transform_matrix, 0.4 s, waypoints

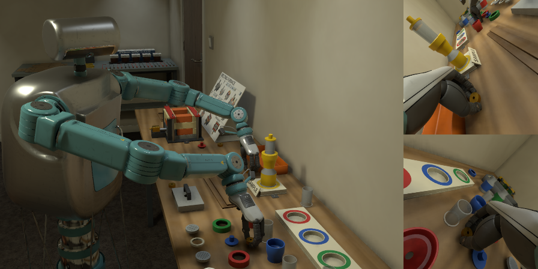R 631 -131 17, 1 0 -100, 64 -77 1, 22, tips 15 25 125, 21 63 126, 4 62 125. L 575 367 16, 0 0 -100, -64 77 0, 21, tips 15 -24 124, 21 -62 125, 4 -59 126. Base. Camera 709 -1190 699, -20 93 -32, 98 20 -1
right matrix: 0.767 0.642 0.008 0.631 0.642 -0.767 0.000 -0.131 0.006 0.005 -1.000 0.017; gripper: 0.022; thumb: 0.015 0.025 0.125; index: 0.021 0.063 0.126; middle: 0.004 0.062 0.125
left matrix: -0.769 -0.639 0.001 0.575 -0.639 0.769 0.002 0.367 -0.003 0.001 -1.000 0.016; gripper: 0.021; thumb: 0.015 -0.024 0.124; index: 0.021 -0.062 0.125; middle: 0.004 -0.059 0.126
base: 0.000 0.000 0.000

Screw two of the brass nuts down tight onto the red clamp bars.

right matrix: 0.767 0.642 0.008 0.631 0.642 -0.767 0.000 -0.131 0.006 0.005 -1.000 0.018; gripper: 0.006; thumb: 0.015 0.032 0.123; index: 0.021 0.060 0.125; middle: 0.004 0.060 0.124
left matrix: -0.769 -0.639 0.001 0.575 -0.639 0.769 0.002 0.367 -0.003 0.001 -1.000 0.019; gripper: 0.006; thumb: 0.015 -0.033 0.123; index: 0.021 -0.058 0.124; middle: 0.004 -0.058 0.125
